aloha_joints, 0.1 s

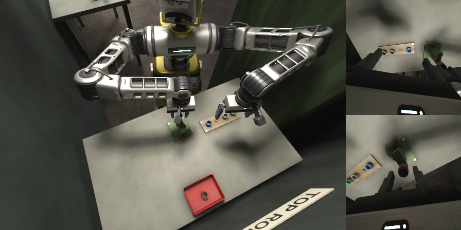R joints 107 21 -96 113 -76 85 -90, 345 -26 145, 1 0 -100, 0 -100 0, 50. L joints 125 44 -106 108 -64 91 -120, 398 175 223, 0 0 -100, 0 -100 0, 110. Torso joints 340. Base. Camera 645 -80 793, -42 3 -91, 8 100 0
[2.178, 0.770, -1.859, 1.880, -1.122, 1.589, -2.091, 1.00, 1.866, 0.374, -1.667, 1.964, -1.320, 1.482, -1.577, 0.46, 0.340, 0.000, 0.000, 0.000]

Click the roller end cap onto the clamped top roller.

[2.178, 0.770, -1.859, 1.881, -1.122, 1.588, -2.091, 1.00, 1.872, 0.375, -1.659, 1.960, -1.309, 1.490, -1.580, 0.46, 0.340, 0.000, 0.000, 0.000]
